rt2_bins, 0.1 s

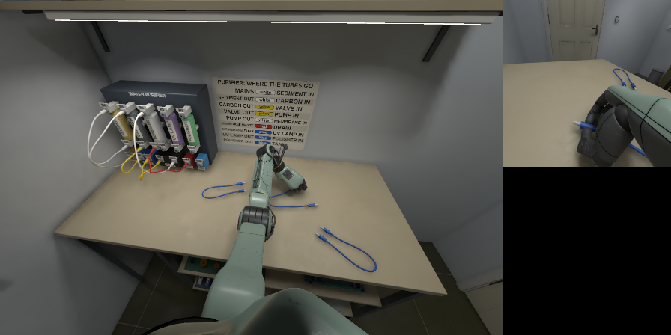R 235 -691 8, -13 -45 -88, -96 29 0, 0, tips 23 42 128, 25 67 130, 8 54 76, -13 52 68. Base. Head -54 43. Camera 79 -68 690, 43 -59 -68, -81 -59 0

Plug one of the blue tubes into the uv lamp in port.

0 133 125 144 125 124 131 255 128 125 130 128 130 131 128 128 127 128 128 127 128 128 128 128 128
